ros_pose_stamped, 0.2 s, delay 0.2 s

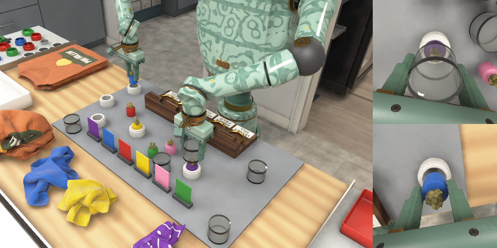R 285 -349 935, 0 -1 -100, -2 -100 1, 34. L 491 150 952, 0 1 -100, -1 -100 -1, 55. Base. Camera 1089 627 1646, -61 -51 -61, -65 76 2
right_pose: {position: {x: 0.2850, y: -0.3491, z: 0.9351}, orientation: {x: 1.000, y: -0.009, z: -0.001, w: 0.005}}
right_gripper: {position: 0.0338}
left_pose: {position: {x: 0.4914, y: 0.1496, z: 0.9518}, orientation: {x: -1.000, y: 0.004, z: 0.000, w: 0.003}}
left_gripper: {position: 0.0553}
base: {forward: 0.0000, left: 0.0000, turn_left: 0.000}

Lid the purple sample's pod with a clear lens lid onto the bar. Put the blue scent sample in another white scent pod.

right_pose: {position: {x: 0.2864, y: -0.3486, z: 0.9261}, orientation: {x: 1.000, y: -0.010, z: -0.001, w: 0.005}}
right_gripper: {position: 0.0309}
left_pose: {position: {x: 0.4904, y: 0.1499, z: 0.9326}, orientation: {x: -1.000, y: 0.004, z: 0.000, w: 0.003}}
left_gripper: {position: 0.0454}
base: {forward: 0.0001, left: 0.0000, turn_left: 0.000}
